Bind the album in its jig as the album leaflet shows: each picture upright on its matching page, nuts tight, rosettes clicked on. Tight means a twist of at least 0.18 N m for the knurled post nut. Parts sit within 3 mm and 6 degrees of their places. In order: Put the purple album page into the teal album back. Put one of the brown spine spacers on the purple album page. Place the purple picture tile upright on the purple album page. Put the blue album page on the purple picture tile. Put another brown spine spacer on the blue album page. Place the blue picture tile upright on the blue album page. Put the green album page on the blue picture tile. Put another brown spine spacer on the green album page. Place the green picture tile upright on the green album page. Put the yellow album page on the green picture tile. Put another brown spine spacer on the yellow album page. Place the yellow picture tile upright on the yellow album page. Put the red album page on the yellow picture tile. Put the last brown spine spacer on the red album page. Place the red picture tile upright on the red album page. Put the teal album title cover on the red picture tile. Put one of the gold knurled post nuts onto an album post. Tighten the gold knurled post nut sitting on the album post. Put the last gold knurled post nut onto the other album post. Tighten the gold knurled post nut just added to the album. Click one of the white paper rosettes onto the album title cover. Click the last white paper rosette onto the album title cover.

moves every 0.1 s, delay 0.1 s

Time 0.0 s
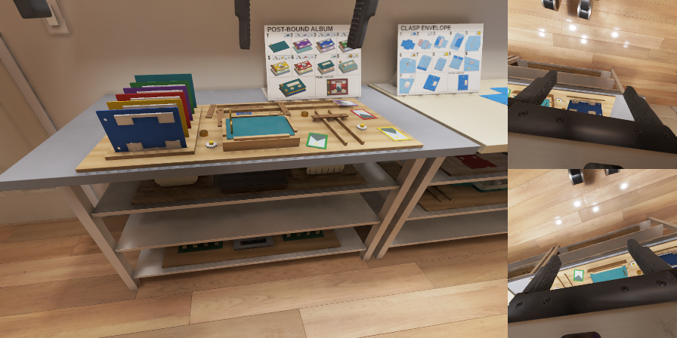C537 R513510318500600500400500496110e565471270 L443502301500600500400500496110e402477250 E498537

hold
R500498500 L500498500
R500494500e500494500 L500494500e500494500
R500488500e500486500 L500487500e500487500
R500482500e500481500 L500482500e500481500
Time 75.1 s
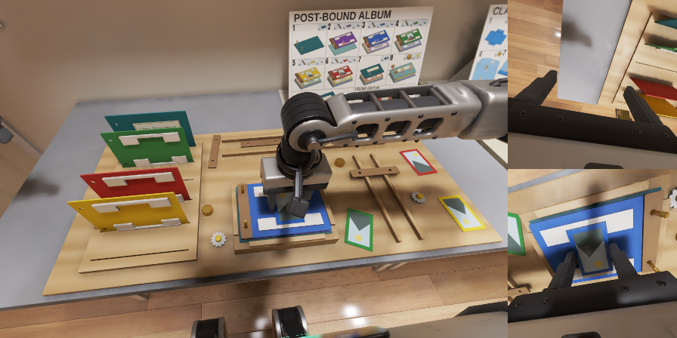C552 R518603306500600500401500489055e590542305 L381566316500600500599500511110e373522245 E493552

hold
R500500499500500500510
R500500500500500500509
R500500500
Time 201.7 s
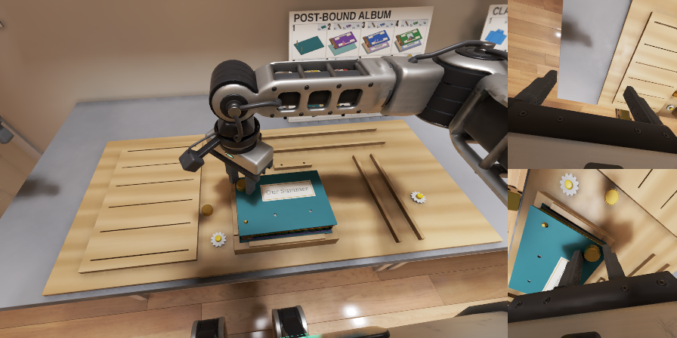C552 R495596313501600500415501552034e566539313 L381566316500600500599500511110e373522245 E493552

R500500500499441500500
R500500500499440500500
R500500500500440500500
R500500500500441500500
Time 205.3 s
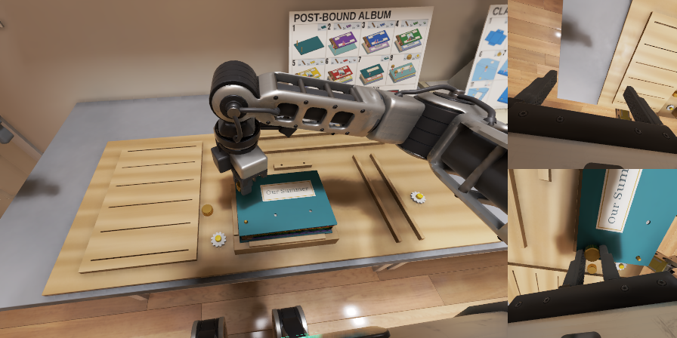C552 R495596313500600500546500411025e566553310 L381566316500600500599500511110e373522245 E493552

hold
R500500500500500500510
hold
hold
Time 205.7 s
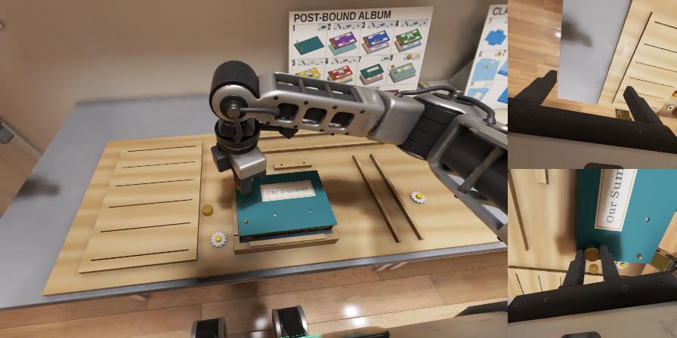C552 R495596313500600500544500410026e566553310 L381566316500600500599500511110e373522245 E493552

hold
R500500500500495500500
R500500500500475500500
R500500500500453500500
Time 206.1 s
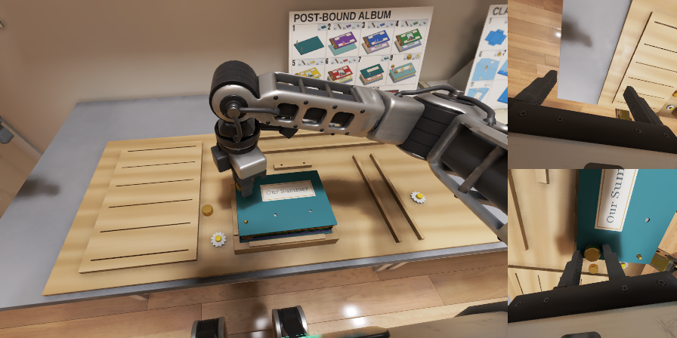C552 R495596313500600500546500411035e566553310 L381566316500600500599500511110e373522245 E493552

R500500500500443500500
R500500500500441500500
R501500500500440500500
R500500500500440500500
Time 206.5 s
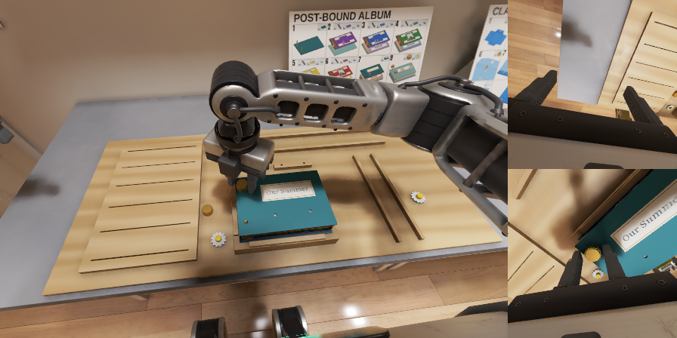C552 R495596313500600500595500469035e566549311 L381566316500600500599500511110e373522245 E493552

R500500500499441499500
R500500500499441500500
R500500500500440500500
R500500500500440500500
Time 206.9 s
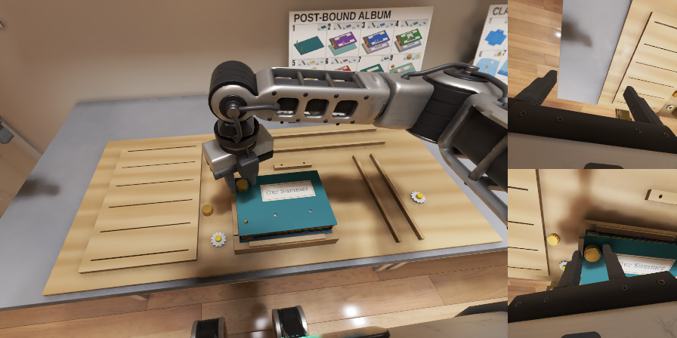C552 R495596313501600500584500555035e566546312 L381566316500600500599500511110e373522245 E493552

R499499500499440500500
R500500500499441500500
R501500500500441500500
R500500500500441500500
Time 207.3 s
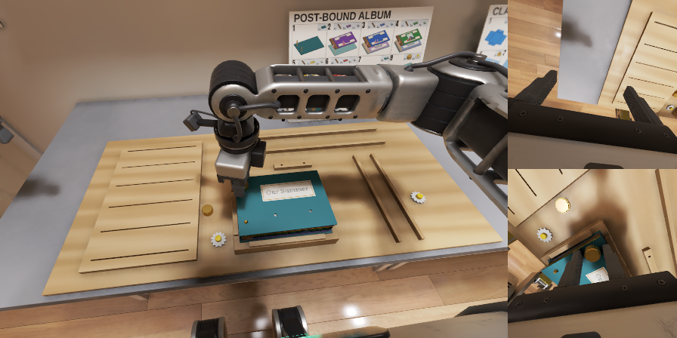C552 R495596313501600500509500600035e566543312 L381566316500600500599500511110e373522245 E493552

R500500500499440500500
R500500500499440500500
R500500501500441500500
R500500500500441500500
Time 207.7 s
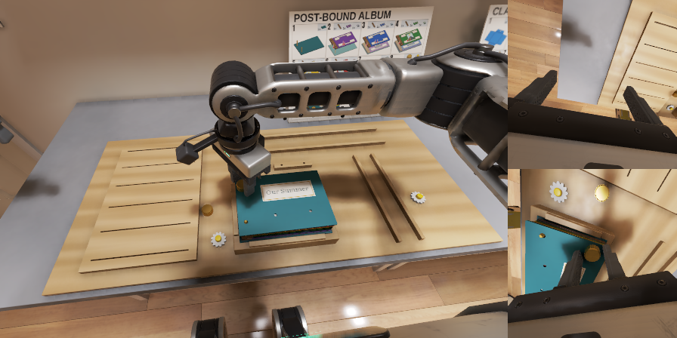C552 R495596313501600500428501570035e566540313 L381566316500600500599500511110e373522245 E493552

R500500500499440500500
R500499500499440500500
R500500500500441500500
R500500500500441500500
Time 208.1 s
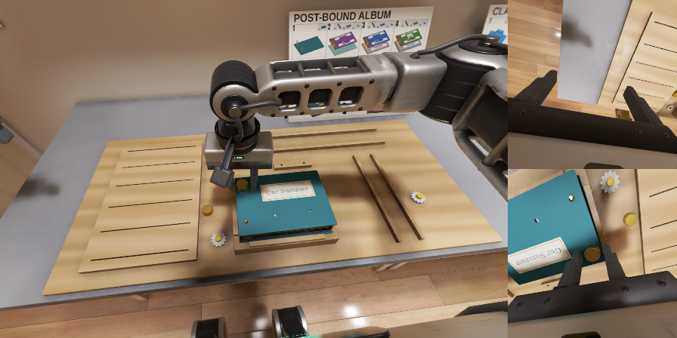C552 R495596313500600500401500488035e566538313 L381566316500600500599500511110e373522245 E493552

R500500500500440500500
R500500500499444500477
R500500500500465499500
hold
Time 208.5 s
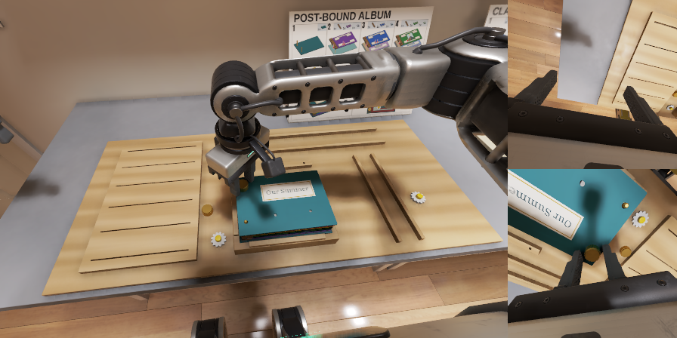C552 R495596313500600500445500416024e567536313 L381566316500600500599500511110e373522245 E493552

R500500500500498500500
R500500500500504500500
R500500500500525500500
R500500500500547500500
